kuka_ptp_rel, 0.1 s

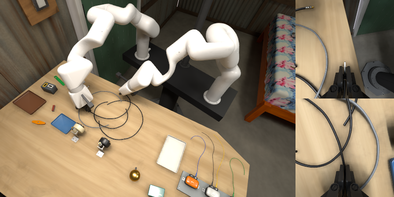R joints 2 46 6 75 12 57 -85, 719 -204 828, 2 26 -97, 100 -8 0, 4. L joints 44 31 -1 106 58 30 -94, 490 -139 829, 1 -58 -82, -100 -2 0, 7. Camera 923 318 1637, -49 -30 -82, -62 78 9

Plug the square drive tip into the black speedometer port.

R: PTP_REL {A1 -0.21, A2 -0.62, A3 0.07, A4 -0.20, A5 0.40, A6 0.59, A7 0.81}
R: GRIP(0.0)
L: PTP_REL {A1 0.69, A2 -1.00, A3 -1.29, A4 -0.35, A5 -3.25, A6 1.26, A7 1.95}
L: GRIP(0.2)
